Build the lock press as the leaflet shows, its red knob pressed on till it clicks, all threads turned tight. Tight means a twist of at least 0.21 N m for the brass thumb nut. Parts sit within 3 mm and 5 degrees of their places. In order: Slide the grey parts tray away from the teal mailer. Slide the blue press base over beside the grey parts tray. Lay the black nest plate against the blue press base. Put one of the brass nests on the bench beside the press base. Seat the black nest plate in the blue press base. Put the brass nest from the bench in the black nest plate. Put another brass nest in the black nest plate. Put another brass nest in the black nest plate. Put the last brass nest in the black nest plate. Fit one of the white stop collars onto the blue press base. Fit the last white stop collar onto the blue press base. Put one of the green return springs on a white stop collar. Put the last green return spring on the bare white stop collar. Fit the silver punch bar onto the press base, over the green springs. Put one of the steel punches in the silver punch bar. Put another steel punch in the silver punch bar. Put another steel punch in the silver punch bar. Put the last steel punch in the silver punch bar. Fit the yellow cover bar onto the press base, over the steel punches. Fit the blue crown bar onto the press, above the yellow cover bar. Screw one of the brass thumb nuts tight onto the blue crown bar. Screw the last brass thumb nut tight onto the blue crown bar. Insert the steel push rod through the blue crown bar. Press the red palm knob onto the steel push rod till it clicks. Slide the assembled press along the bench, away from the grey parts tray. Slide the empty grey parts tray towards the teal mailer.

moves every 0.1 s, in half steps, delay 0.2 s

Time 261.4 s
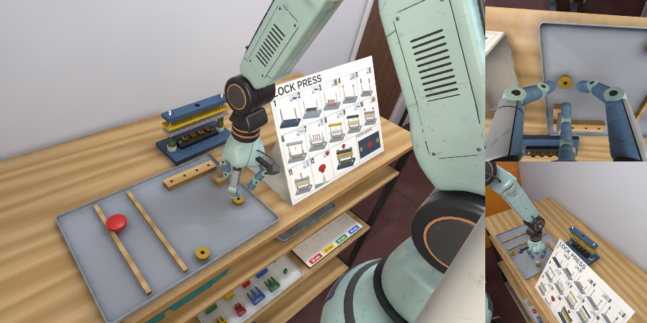C540 R513637392500600500402500480040t500472646i524514646m476514647e546501359

hold
R500514503501500501500
R500530503
R501540501
R499544501
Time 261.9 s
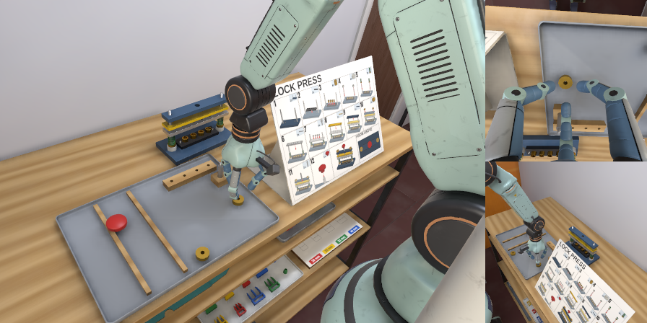C540 R513639392500600500402500480040t500472646i524514646m476514647e545502361

R500536500
R500524500
R500512500
hold
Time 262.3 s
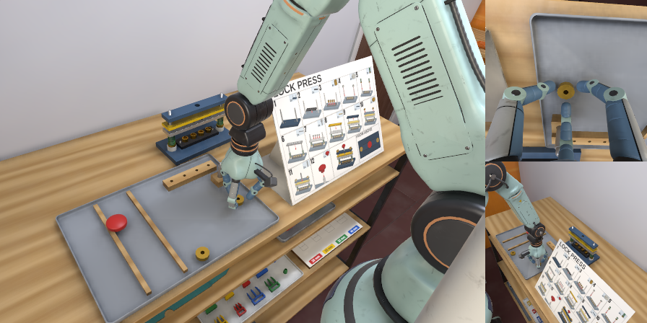C540 R513648393500600500402500480040t500472646i524514646m476514647e541507365

hold
Rt500504500i496498500m505497500
hold
Rt500504500i496498500
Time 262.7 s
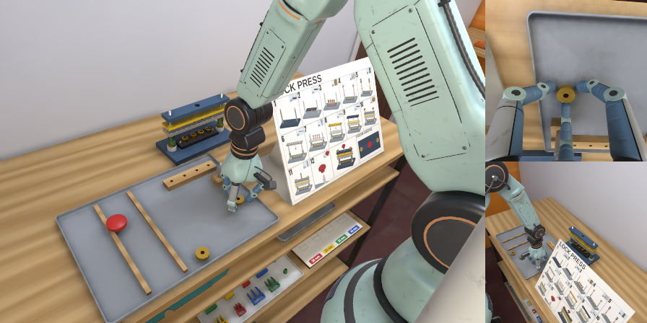C540 R513649393500600500402500480038t500473646i523514646m477514647e540507365

Rt500504500i496498500m505497499
Rt500504501i496498501m505497500
Rt500504500i496497500
Rt500501500i499499500m501499500
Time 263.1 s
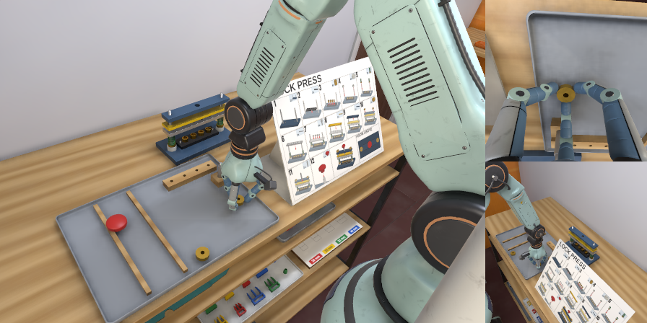C540 R513649393500600500402500480027t500478647i518511647m482510647e540507365

Rt500503498i495497497m505497497
Rt500504498
Rt500503499i496497498
Rt500503499m504498498
hold
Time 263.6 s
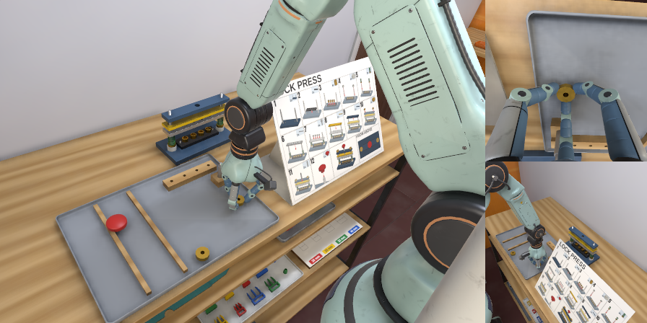C540 R513649392500600500402500480025t500479646i518510646m483510647e540507365

hold
R500482500
R497462503500498500500
R489440512500488500500
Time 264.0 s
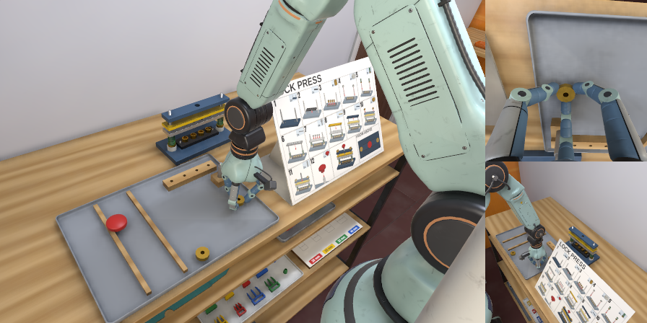C540 R512647393500600500402500480025t500479647i518510647m483510646e541506364

R476430524500476500500
R458432538500462500500
R443442551500448500500t500504498i495498498m504497498
R436452559500442500500t500505498m505497498
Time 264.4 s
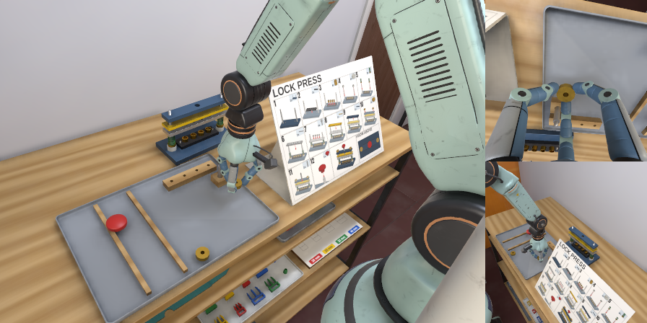C540 R507633398499600501407500463025t500479647i518510647m483510646e546501359

R434456562501438499500
R432456563501438499500i495497498
R432456563500438500500
R434458564500438500500
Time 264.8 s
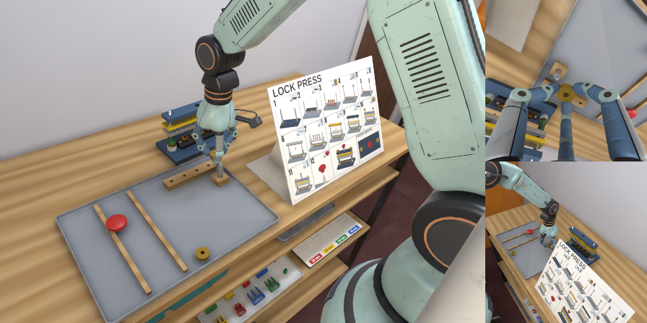C540 R493623411500600500433501426025t500479646i518511647m483510646e542505363

R434458564501436501500
R431458564501436501500
R432458563501438501500
R437462561503442500500
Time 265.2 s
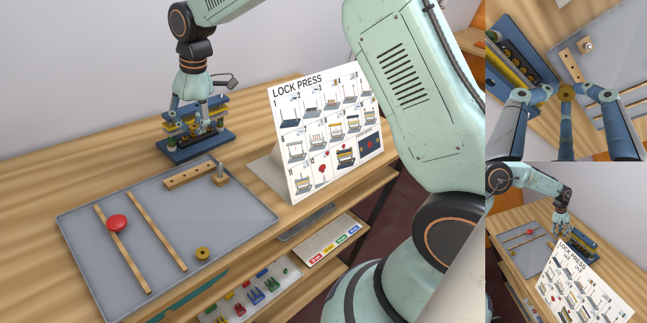C540 R479613424500600500474500403025t500479646i518511647m483510646e535514369

R445466555503448500500
R457482542501458501500
R470502527501472501500
R484520515500486500500
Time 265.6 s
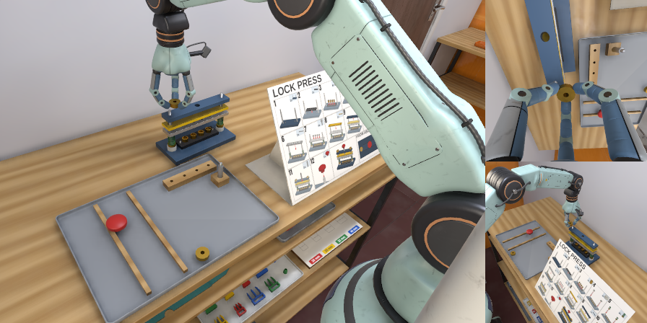C540 R468607435501600501509501400025t500479646i518511647m483510646e529524374

R495528506500494500500
R499520501
hold
hold
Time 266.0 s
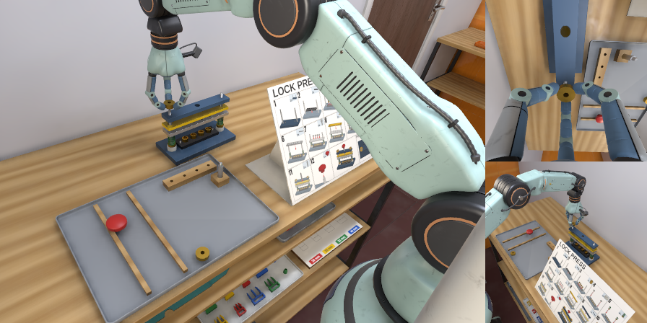C540 R465611438501600501520501402025t500479646i518511647m483510646e526532377

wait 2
R500504503
R500508503
R499512501500502500500
R500514500
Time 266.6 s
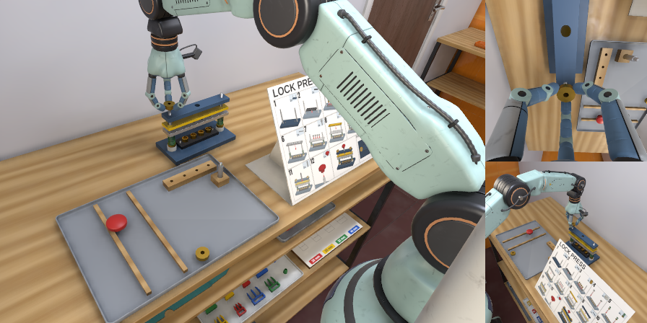C540 R465612438500600501520501402025t500479646i518511647m483510646e526532377

R500512500
R500510500
hold
hold
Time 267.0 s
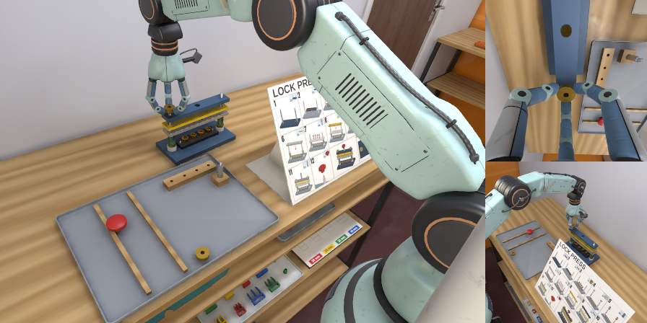C540 R465615438500600501519501402025t500479646i518511647m483510646e525533378

hold
R500502500500542500500t500505498i493496497m507496497
R500502500501586501500t500508497i490494495m510494495
R501502501501602501500i489494495m510494495
